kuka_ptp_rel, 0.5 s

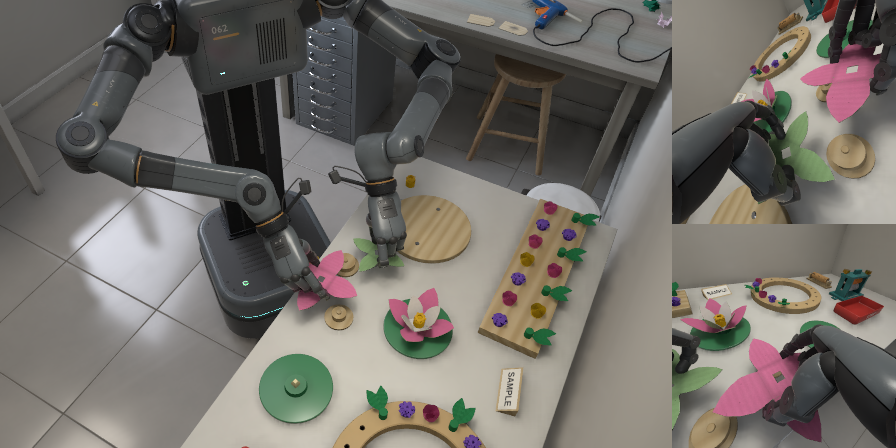R joints 56 54 -72 106 32 -53 107, 639 -53 68, 10 45 -89, 96 -27 -3, 44, tips 17 6 124, 27 90 125, 6 44 73, -13 40 65. L joints 49 49 -46 94 -137 66 -137, 619 100 53, 2 0 -100, -99 12 -2, 22, tips 17 -20 108, 26 -73 108, 6 -44 67, -13 -42 60. Torso joints 604. Base. Camera 1317 -307 1069, -60 26 -75, 40 92 0

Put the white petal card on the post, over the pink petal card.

R: PTP_REL {A1 -0.37, A2 -0.29, A3 -0.18, A4 1.69, A5 -1.67, A6 -1.93, A7 1.18}
R: GRIP(43.6)
L: PTP_REL {A1 -1.56, A2 3.16, A3 3.31, A4 0.15, A5 8.03, A6 1.28, A7 -0.92}
L: GRIP(19.1)
